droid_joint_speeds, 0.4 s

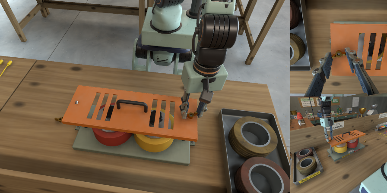R joints -32 28 -24 97 13 57 168, 522 124 206, 1 1 -100, 27 -96 0, 38. Torso joints 388. Base. Camera 909 30 729, -63 -9 -77, -15 99 1

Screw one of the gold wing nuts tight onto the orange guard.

[0.00, 0.00, 0.00, 0.00, 0.00, 0.00, 0.00, 0.62, 0.000, 0.000, 0.000, 0.000]
